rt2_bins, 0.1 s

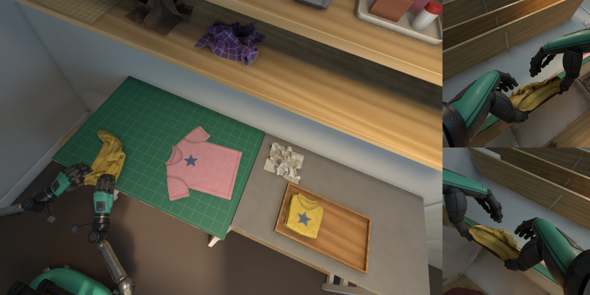R 665 -48 19, 80 37 -47, 43 19 88, 66, tips 15 6 125, 21 87 126, 4 87 125, -12 88 122, -27 88 109. L 660 44 19, 79 -39 -47, -43 20 -88, 66, tips 15 -7 125, 21 -88 125, 4 -87 125, -12 -88 121, -28 -90 109. Base. Camera 515 -544 1007, 48 9 -87, 38 -92 12

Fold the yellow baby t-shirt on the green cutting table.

0 128 128 132 128 128 128 79 128 128 128 128 128 128 128 128 128 128 128 128 128 128 128 129 128 132 128 128 128 80 128 128 128 128 128 128 128 128 128 128 128 128 128 128 128 128 128 128
